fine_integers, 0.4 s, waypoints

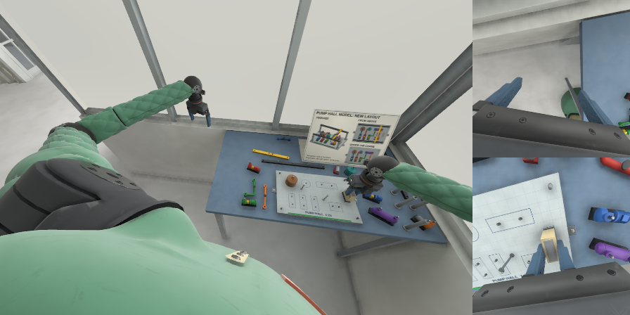R 684 -261 68, 0 -1 -100, 38 -92 1, 23. L 658 589 170, 0 0 -100, 0 -100 0, 110. Base. Camera 128 40 753, 54 31 -78, 50 -86 0
68394,-26067,6781,30697,6108,-70,2322,65818,58918,16953,31400,-23,-45,11000,0,0,0

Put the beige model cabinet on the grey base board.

68409,-26034,6468,30719,6181,-94,1337,65807,58929,16957,31388,-24,-53,11000,-4,-5,1
